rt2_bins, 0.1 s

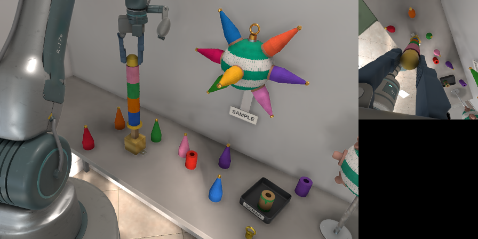R 586 225 410, 1 1 -100, 66 -75 0, 38. Base. Camera -108 -385 799, 70 43 -57, 56 -83 7

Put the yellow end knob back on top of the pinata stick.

0 128 128 128 127 129 123 116 128 128 128
